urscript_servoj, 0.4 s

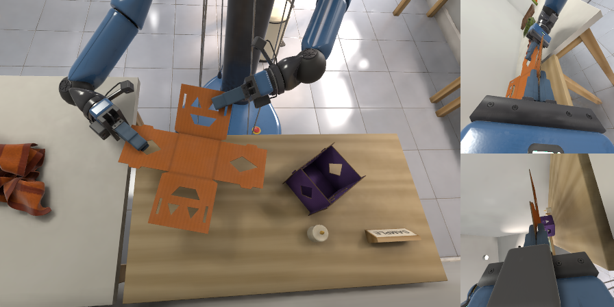R joints 27 8 59 91 -87 -22, 523 -189 88, 50 87 0, 0 0 -100, 6. L joints -14 -20 108 70 -50 39, 400 -28 132, 44 -85 -28, -53 0 -85, 6. Torso joints 731. Base. Camera 731 13 620, -39 1 -92, -16 98 8
servoj([0.4654, 0.1483, 1.0365, 1.5929, -1.5150, -0.3874]) # right
rq_move(240) # right
servoj([-0.2372, -0.3453, 1.8851, 1.2285, -0.8794, 0.6851]) # left
rq_move(240) # left
set_torso([0.731])
set_base([0.000, 0.000, 0.0000])

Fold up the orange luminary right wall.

servoj([0.4649, 0.1487, 1.0362, 1.5941, -1.5158, -0.3881]) # right
rq_move(255) # right
servoj([-0.2031, -0.2436, 1.9475, 1.0285, -1.1140, 1.1764]) # left
rq_move(254) # left
set_base([0.000, 0.000, 0.0003])
